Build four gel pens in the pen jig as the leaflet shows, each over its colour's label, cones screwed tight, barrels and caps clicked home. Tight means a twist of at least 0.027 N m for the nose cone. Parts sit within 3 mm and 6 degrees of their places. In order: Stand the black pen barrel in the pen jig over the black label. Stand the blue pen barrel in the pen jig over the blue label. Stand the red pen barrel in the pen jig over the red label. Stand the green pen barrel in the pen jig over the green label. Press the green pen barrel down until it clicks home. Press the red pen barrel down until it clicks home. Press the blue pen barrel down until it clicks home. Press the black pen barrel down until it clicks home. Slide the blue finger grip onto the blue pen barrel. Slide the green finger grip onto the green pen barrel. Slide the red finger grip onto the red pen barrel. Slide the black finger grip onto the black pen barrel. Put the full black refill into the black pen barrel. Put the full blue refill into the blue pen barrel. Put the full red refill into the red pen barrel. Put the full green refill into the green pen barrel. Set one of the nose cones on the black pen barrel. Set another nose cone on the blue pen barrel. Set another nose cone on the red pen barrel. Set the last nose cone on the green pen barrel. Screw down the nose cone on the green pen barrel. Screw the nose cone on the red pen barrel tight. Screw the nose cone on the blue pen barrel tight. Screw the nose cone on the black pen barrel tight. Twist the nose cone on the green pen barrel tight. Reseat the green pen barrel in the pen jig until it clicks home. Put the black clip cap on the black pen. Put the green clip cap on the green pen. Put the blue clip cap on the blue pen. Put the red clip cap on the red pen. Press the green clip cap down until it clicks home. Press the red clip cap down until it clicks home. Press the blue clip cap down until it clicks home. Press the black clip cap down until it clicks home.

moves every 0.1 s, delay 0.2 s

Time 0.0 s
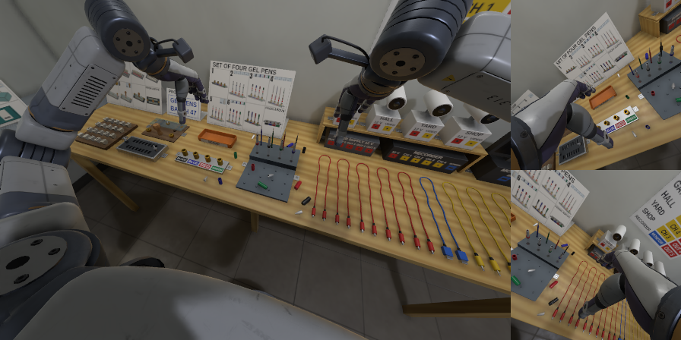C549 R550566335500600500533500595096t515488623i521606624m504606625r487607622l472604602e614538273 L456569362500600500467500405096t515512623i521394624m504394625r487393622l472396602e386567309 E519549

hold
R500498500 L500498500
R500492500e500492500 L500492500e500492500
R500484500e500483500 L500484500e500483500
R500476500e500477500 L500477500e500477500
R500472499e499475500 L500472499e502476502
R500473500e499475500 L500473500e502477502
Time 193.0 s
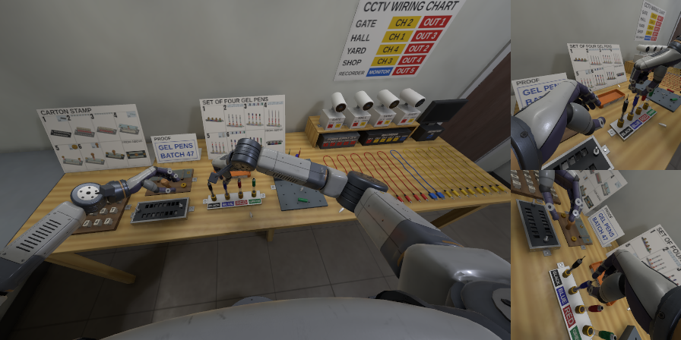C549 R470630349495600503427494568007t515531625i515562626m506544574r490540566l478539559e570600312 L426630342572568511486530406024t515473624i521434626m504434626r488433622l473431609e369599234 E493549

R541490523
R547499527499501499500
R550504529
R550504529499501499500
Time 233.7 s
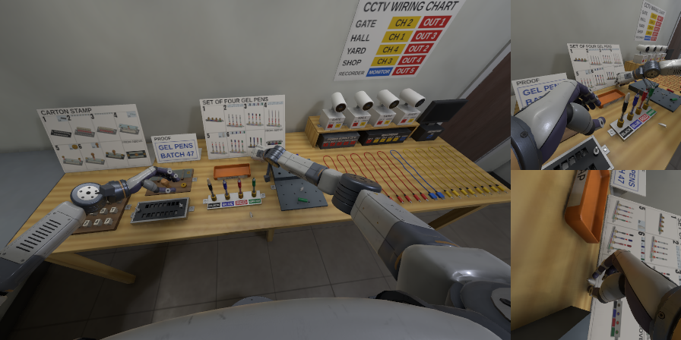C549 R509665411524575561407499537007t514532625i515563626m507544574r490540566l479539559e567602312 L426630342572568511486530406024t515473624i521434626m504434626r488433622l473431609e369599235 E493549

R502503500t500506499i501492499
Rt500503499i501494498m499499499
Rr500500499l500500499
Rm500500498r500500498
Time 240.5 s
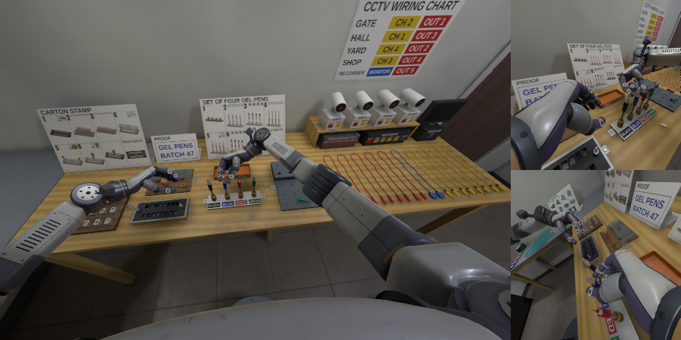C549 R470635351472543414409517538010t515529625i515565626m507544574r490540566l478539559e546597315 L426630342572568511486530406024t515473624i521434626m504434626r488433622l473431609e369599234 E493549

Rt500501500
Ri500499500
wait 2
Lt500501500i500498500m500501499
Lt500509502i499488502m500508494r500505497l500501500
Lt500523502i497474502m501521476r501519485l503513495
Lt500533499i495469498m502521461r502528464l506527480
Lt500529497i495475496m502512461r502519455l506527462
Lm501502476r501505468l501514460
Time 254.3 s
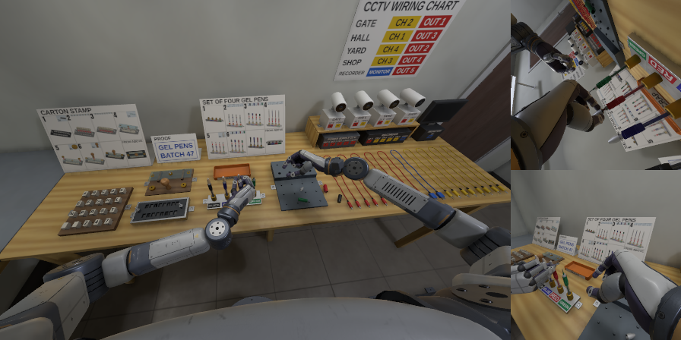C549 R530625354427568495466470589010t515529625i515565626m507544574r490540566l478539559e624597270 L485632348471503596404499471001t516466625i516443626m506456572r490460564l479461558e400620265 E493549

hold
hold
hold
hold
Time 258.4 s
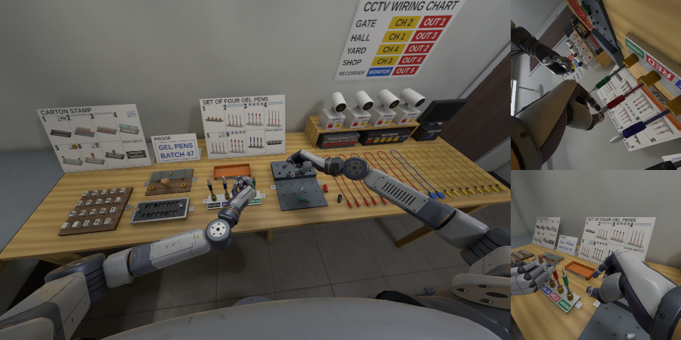C549 R530625354427568495466470589010t515529625i515565626m507544574r490540566l478539559e624597270 L485631348471500596404495471000t516463625i516444625m506456571r490460563l479461558e400620265 E493549

L500503500i500501500e500498502
L500503500
hold
hold
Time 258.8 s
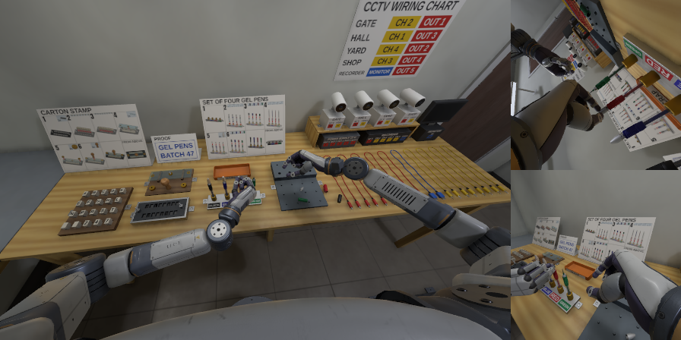C549 R530625354427568495466470589010t515529625i515565626m507544574r490540566l478539559e624597270 L486632348471500596404494471000t515463624i516446625m506456571r490460563l479461558e400620265 E493549

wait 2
Lt500499500
Lt500501500
Lt500502500i500498500
Lt500504500i499495500
Lt501508500i499490500m500500501r500500501
Lt501506500m500500502r500500502l500500501
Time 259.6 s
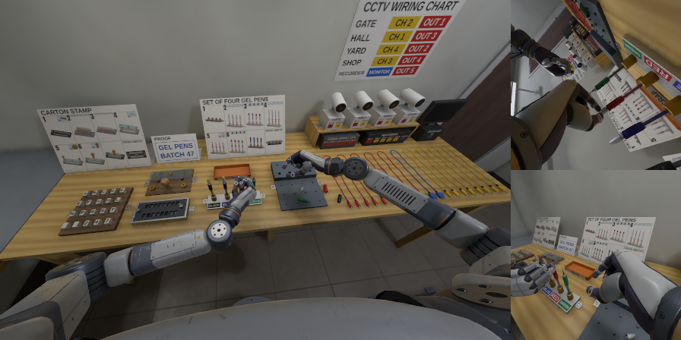C549 R530625354427568495466470589010t515529625i515565626m507544574r490540566l478539559e624597270 L485632348471500596404494471000t514464624i516446625m506456571r490460563l479461558e400620266 E493549

hold
Ll500500501
Lm500500501r500500501
Ll501500501
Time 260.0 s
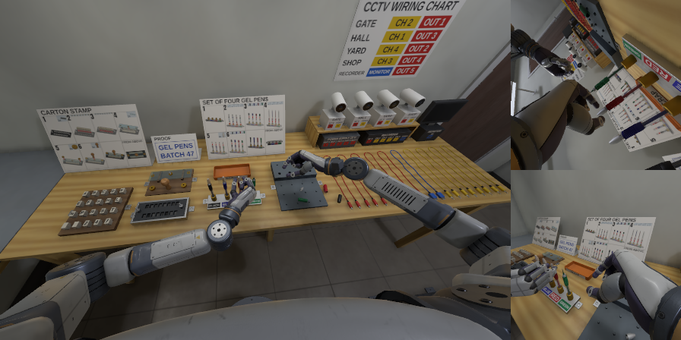C549 R530625354427568495466470589010t515529625i515565626m507544574r490540566l478539559e624597270 L485632348471500596404494471010t515471624i515436625m506456573r490460565l478461559e400620266 E493549

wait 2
R504505501497503496500t500493500i500507500 L498484500
R508509502493506493500 L496468500499500499500
R511511503491509490500t500494499 L490464499496502493500
R512514504491511489500 L484471498493503487500
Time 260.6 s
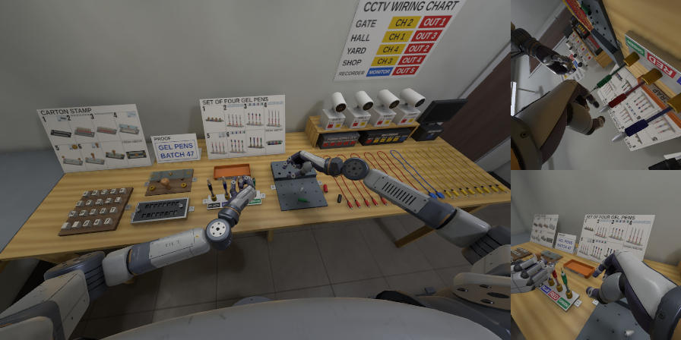C549 R532627354430571495468475591018t515524625i515570626m507544574r490540566l478539559e625594271 L485626348471500596404494471010t515471624i515436625m507456574r490460566l479461560e399618267 E493549

R512514504491512488500 L479480498491503483500
R511515504491513488500 L479485498490503482500
R512514505492514487500 L481490498490503482500e476483489
R513515505493514487500 L483494499490503483500e478484489
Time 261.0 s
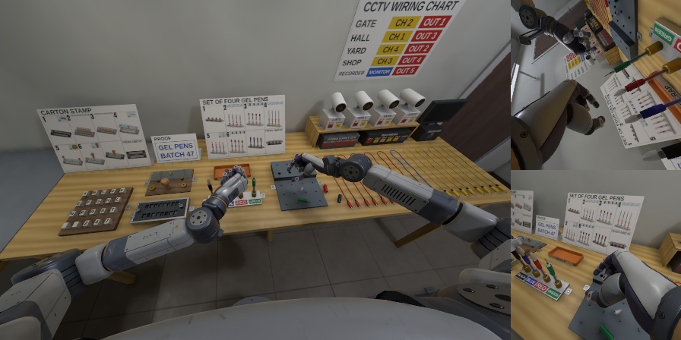C549 R536632355440580495479490597021t515522624i515571626m507544574r490540566l478539559e626591273 L479618347476515596404509474010t515471624i515436625m507456574r490460566l479461560e392613265 E493549

R513515504493514488500 L483496499490502483500
R512515504493514488500 L483498499489502483500
R510513503494514488500 L483498499489502483500
R508511503495514488500 L483498499489501483500
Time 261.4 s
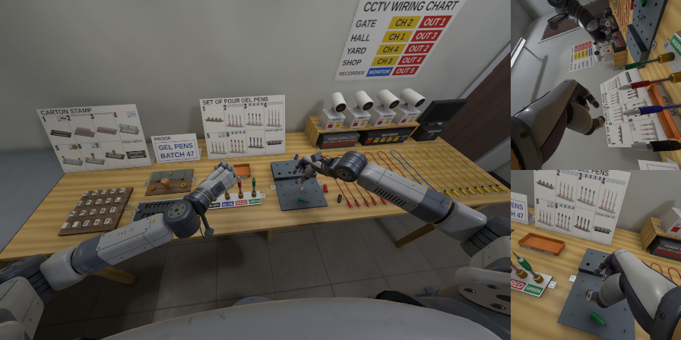C549 R543640358455589497500504600021t515521624i515571626m507544574r490540566l478539559e623594275 L471616346487536592408531475010t515471624i515436625m507456574r490460566l479461560e381606259 E493549

R507510503495515488500 L483498499489501483500
R507509503495515487500 L483499499489500483500
R506509502496515487500 L482499500489500483500
R506509502497515488500 L482499499488500483500
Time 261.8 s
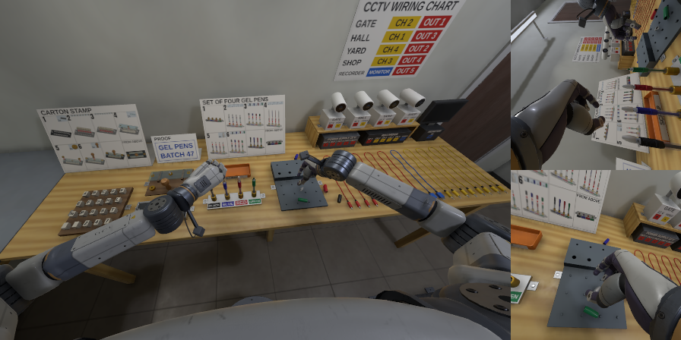C549 R547644359470596498522509597021t515521624i515571626m507544574r490540566l478539559e618598279 L465616346499552586417548470010t515471624i515436625m507456574r490460566l479461560e375602253 E493549

R506510502498516488500e483509515 L483498500488500484500
R507510502498516488500 L483499499488499484500
R506510503498515488500 L483499500488499484500
R506509502499514489500 L482500500487499484500
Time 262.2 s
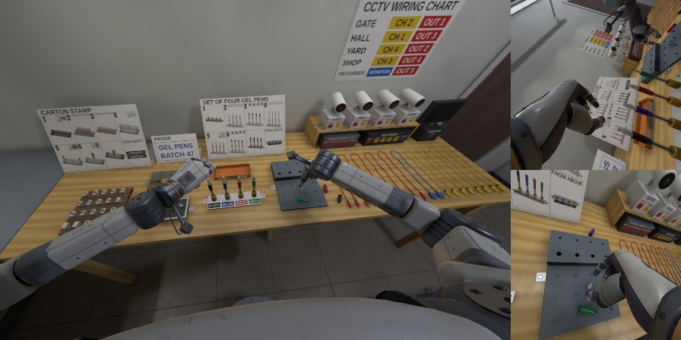C549 R550648360486599500544507589021t515521624i515571626m507544574r490540566l478539559e611602285 L458616345512564576430560461010t515471624i515436625m507456574r490460566l479461560e370597248 E493549

R505508502500512491500 L483499500487499485500
R504506501500509493500 L483499500487499485500
L483499500487499485500
L483499500486498485500
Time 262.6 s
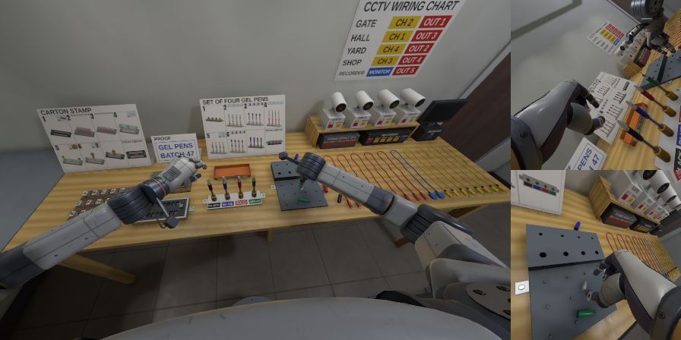C549 R553651360498600500558501581021t515521624i515571626m507544574r490540566l478539559e606605288 L452616344524572565443565450010t515471624i515436625m507456574r490460566l479461560e368592245 E493549

R500500500500500500500 L483499499486498485500
L483500500486498486500
L483500500486499486500
L483500500485499487500
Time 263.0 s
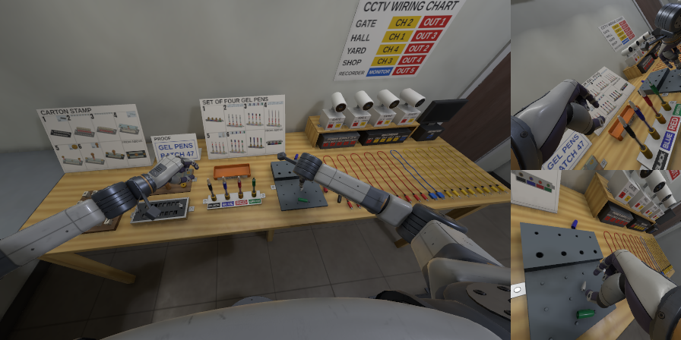C549 R553651360500600500560500580021t515521624i515571626m507544574r490540566l478539559e604606289 L445616344541577549460563434010t515471624i515436625m507456574r490460566l479461560e363582243 E493549

L484500500486498487500
L484500500486498488500
L484501500486498488500e497466508
L482500501485498488500e498466508
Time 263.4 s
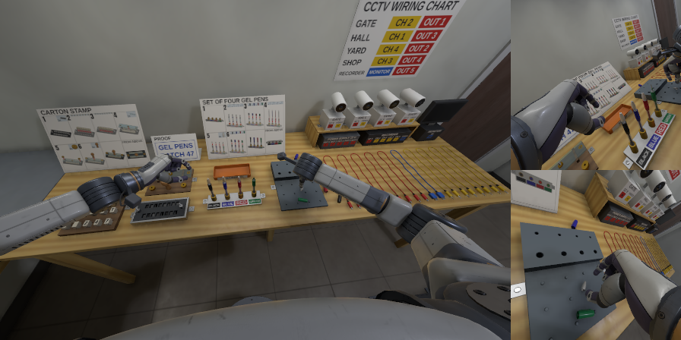C549 R553651360500600500560500580021t515521624i515571626m507544574r490540566l478539559e604606289 L439616343554577535472555421010t515471624i515436625m507456574r490460566l479461560e360569245 E493549

L484503500484499488500e500473509
L484504500483499488500
L481509499485499490500
L477516498488499492500e501495505
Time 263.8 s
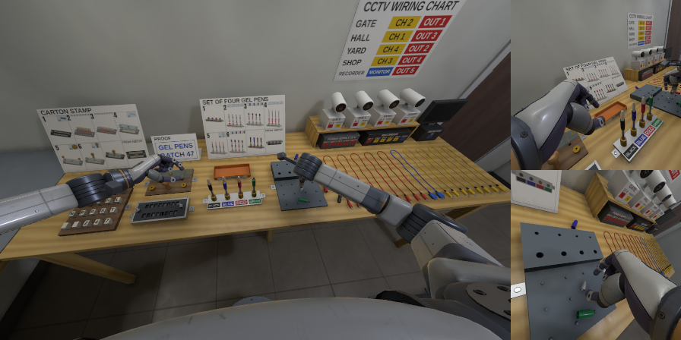C549 R553652360500600500560500580021t515521624i515571626m507544574r490540566l478539559e604606289 L433617343567572520483541410010t515471624i515436625m507456574r490460566l479461560e360558248 E493549

L478521498492500495500e500504503
L483521498495500497500
L490514499
hold
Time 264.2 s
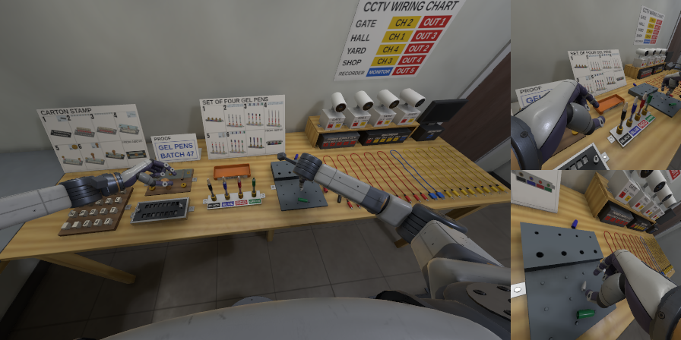C549 R553651360500600500560500580021t515521624i515571626m507544574r490540566l478539559e604606289 L425623342572568512486530406010t515471624i515436625m507456574r490460566l479461560e361557249 E493549

hold
hold
hold
hold
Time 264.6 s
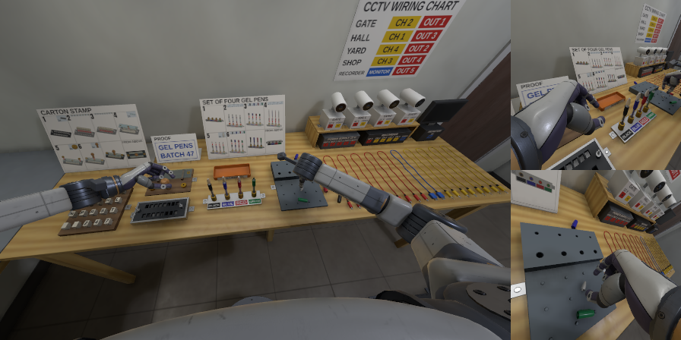C549 R553651360500600500560500580021t515521624i515571626m507544574r490540566l478539559e604606289 L424625342572568511486530406010t515471624i515436625m507456574r490460566l479461560e361558250 E493549

hold
R501510500500497500500
R502519499500494500500
R502524499500495500500
R501520500500497500500
R500516500
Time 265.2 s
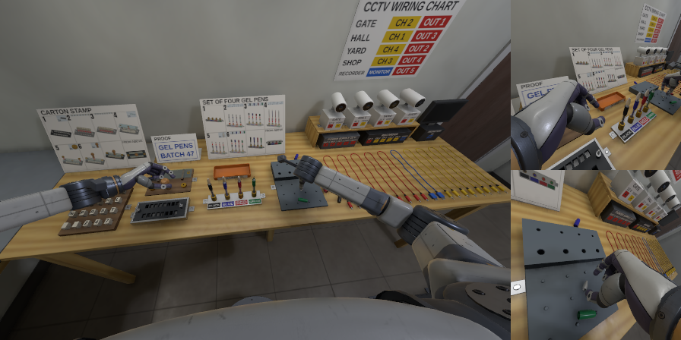C549 R553655360500600500557500582021t515521624i515571626m507544574r490540566l478539559e605607288 L424625342572568511486530406010t515471624i515436625m507456574r490460566l479461560e361558250 E493549

R500512499
R500507499
hold
hold
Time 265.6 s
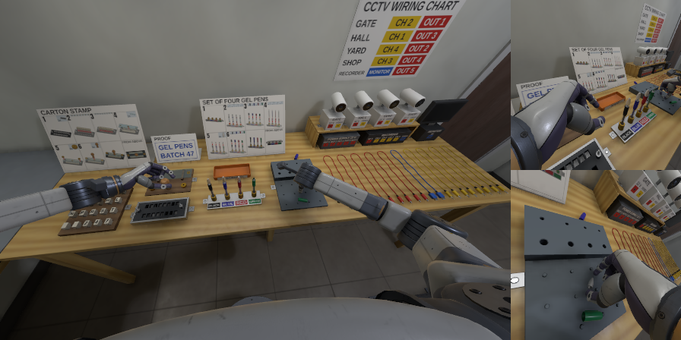C549 R554662360500600499555500584021t515521624i515571626m507544574r490540566l478539559e605608286 L424625342572568511486530406010t515471624i515436625m507456574r490460566l479461560e361558250 E493549

R500502500500500500500
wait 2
Rt500505500i500495500
hold
Rt500505500i500494500
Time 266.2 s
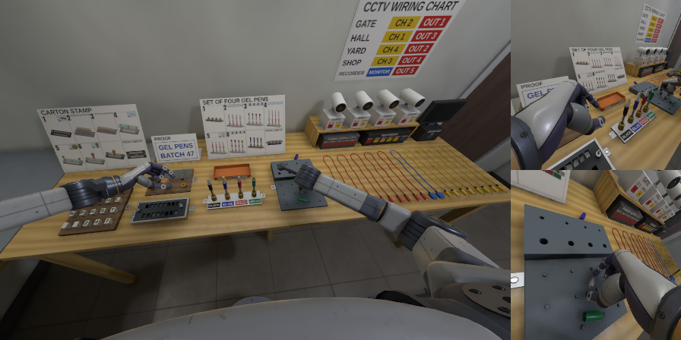C549 R554662360500600501555499584020t515523624i515571626m507544574r490540566l478539559e605609286 L424625342572568511486530406010t515471624i515436625m507456574r490460566l479461560e361558250 E493549

Rt500504500i500493499
Rt500503500i500493499
Rt500503500i501494500
Rt500504500i501495500
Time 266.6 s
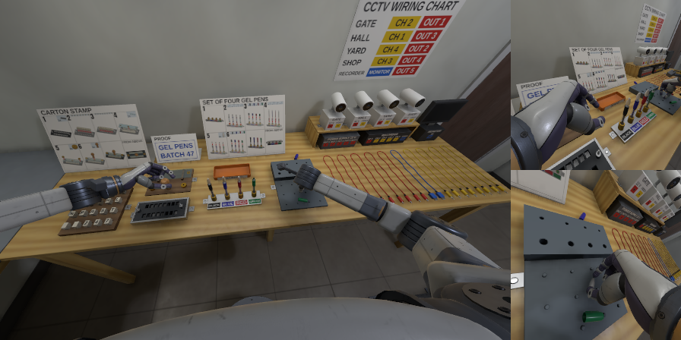C549 R554662361500600501555499584012t515528624i515565625m507544574r490540566l478539559e605609286 L424625342572568511486530406010t515471624i515436625m507456574r490460566l479461560e361558250 E493549

Rt500501500i500498499m500500499
Rm500500498r500500499l501500499
Rr500500498
Rl500500498
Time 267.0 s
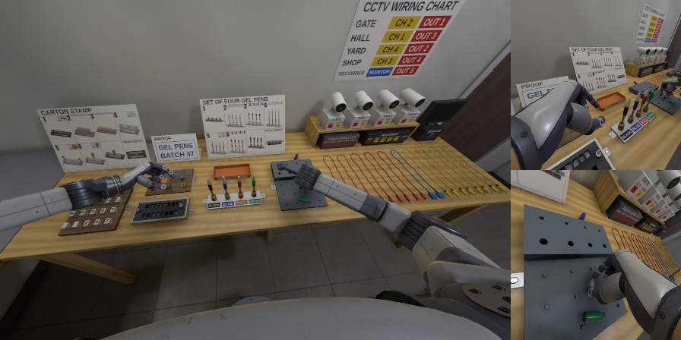C549 R554662360500600500555500584010t515529624i515563625m507544573r490540565l479539559e605609286 L424625342572568511486530406010t515471624i515436625m507456574r490460566l479461560e361558250 E493549

Rm500499499
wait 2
R498486503
R494472508e498491512
R484469523t500501500e485491523
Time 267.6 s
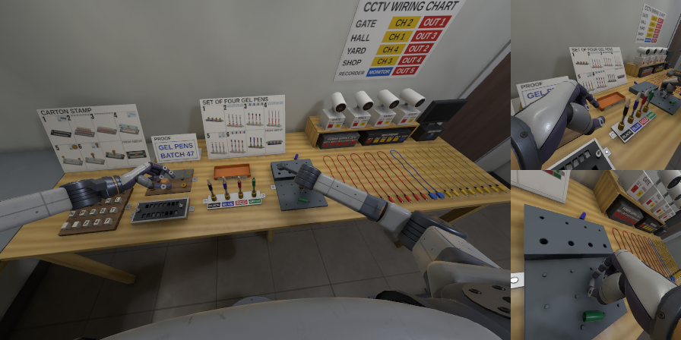C549 R554662360500600500555500584009t515529624i515564625m507543572r490540564l478539557e605609286 L424625342572568511486530406010t515471624i515436625m507456574r490460566l479461560e361558250 E493549

R474479535i500499500m500500499
R468488544t500504500i500498501m500500503r500500502l501500502
R467494545t500505500i500498501
R470498541t500505500i501496500l500500502
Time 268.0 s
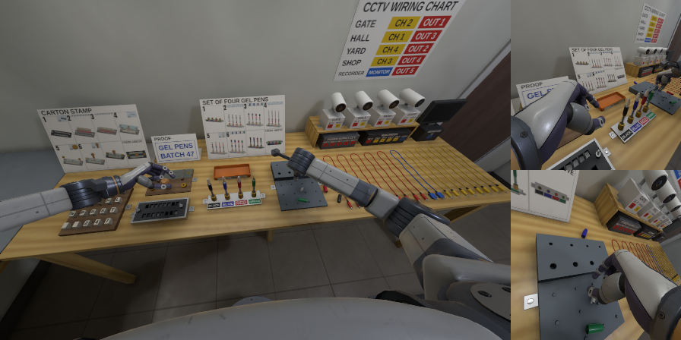C549 R544651373500600500555500584007t515531624i515561625m507543572r490540564l479539558e594606298 L424625342572568511486530406010t515471624i515436625m507456574r490460566l479461560e361558250 E493549

R474500536t500504500i501494500
R485505522t500504500
R494505509t499504500i500495500
Rt500504500i501495500
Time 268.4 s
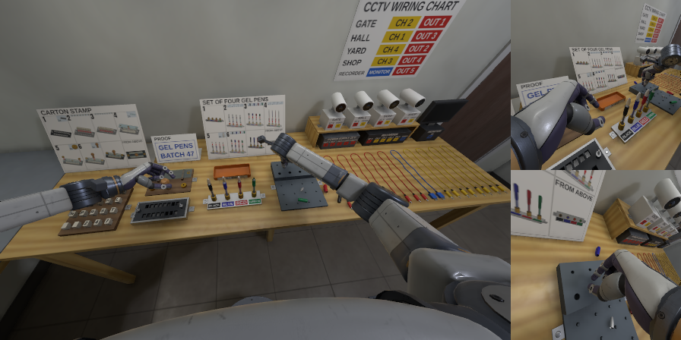C549 R534651387500600499555500584000t515536624i516556626m507543575r490540566l479539560e579605306 L424625342572568511486530406010t515471624i515436625m507456574r490460566l479461560e361558250 E493549

Rt500504500
R501499497500500500500t500495500i499503500
R503495485498501502500t500482500i498519501
R506492471495502504500t500471500i498530500
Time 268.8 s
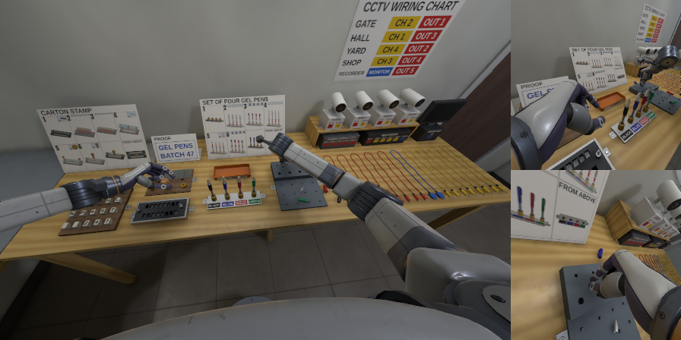C549 R534652387500600500555500584000t515539625i517553626m507543575r490540566l478539560e579605306 L424625342572568511486530406010t515471624i515436625m507456574r490460566l479461560e361558250 E493549

R510490459493502505500t500465500i499537499
R512491452491502506500t500465498i500535497
R512493449490503507500e530504480
R512495449489503508500e528503479
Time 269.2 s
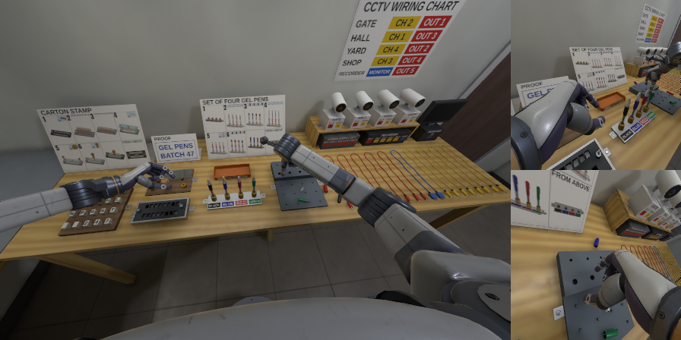C549 R536649375495600493556508582046t515505625i515589626m507543575r490540566l478539560e585607302 L424625342572568511486530406010t515471624i515436625m507456574r490460566l479461560e361558250 E493549

R511496451489503507500e526503479
R511497454489503507500i500501500e523503479
R508498463491502506500
R506498474494502504500
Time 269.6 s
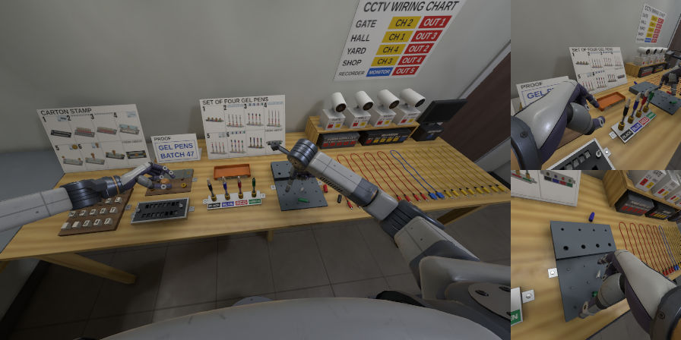C549 R541647352483596479558527576072t515488623i515605624m507543575r490540566l478539560e599609291 L424625342572568511486530406010t515471624i515436625m507456574r490460566l479461560e361558250 E493549

R503499487496501502500
R501500496
R500500500
hold
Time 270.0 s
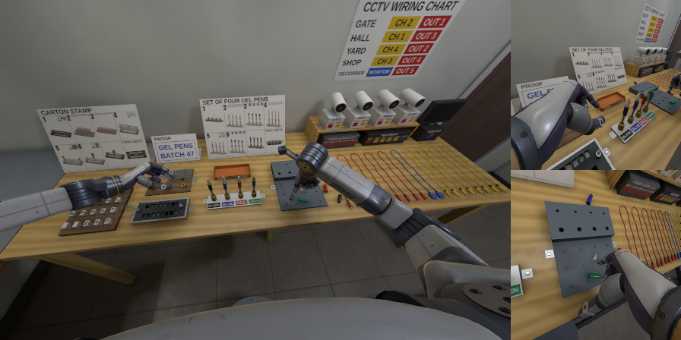C549 R542646345479594473558534574071t515488623i515604624m507543575r490540566l478539560e602609288 L424625342572568511486530406010t515471624i515436625m507456574r490460566l479461560e361558250 E493549

hold
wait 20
R500510501
R499520503
R499525502
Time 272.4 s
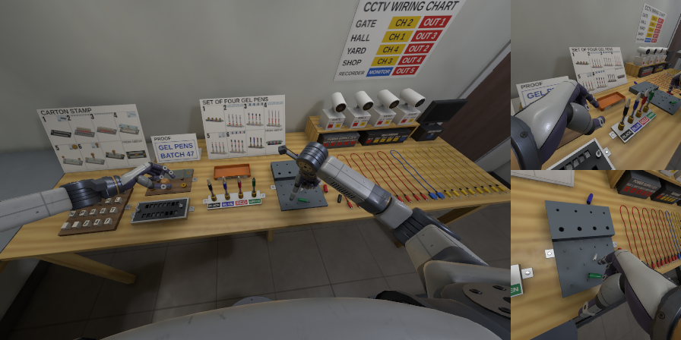C549 R543646345479594473558534574071t515488623i515604624m507543575r490540566l478539560e602609288 L424625342572568511486530406010t515471624i515436625m507456574r490460566l479461560e361558250 E493549

R499522501
R500518500
R500513500
R500508500
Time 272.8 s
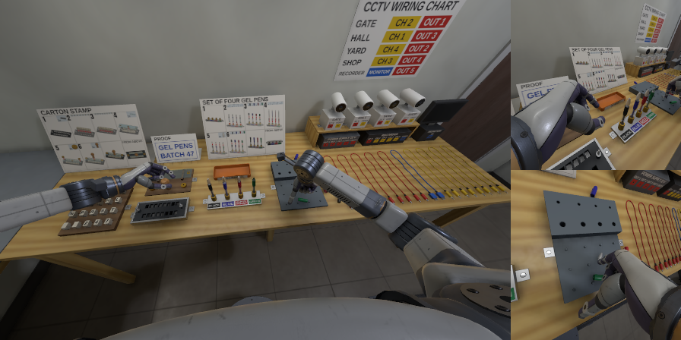C549 R542656345479594473558535574071t515488623i515604624m507543575r490540566l478539560e601612286 L424625342572568511486530406010t515471624i515436625m507456574r490460566l479461560e361558250 E493549

hold
hold
hold
R502499502
R503500504
